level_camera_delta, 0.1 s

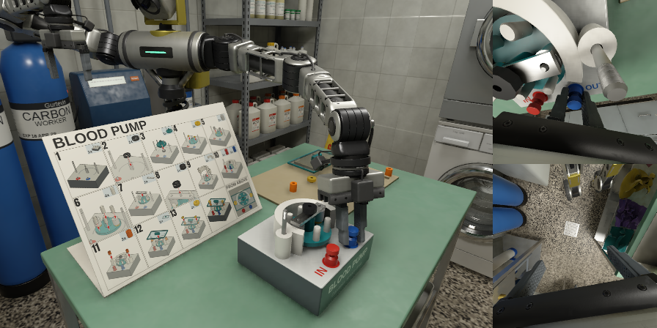R -505 126 918, 0 100 0, 96 0 -29, 110. L 202 355 478, 8 96 -27, 96 0 27, 24. Base. Camera 440, 0 40 92, 100 -1 0

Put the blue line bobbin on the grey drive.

L500500500500500500513
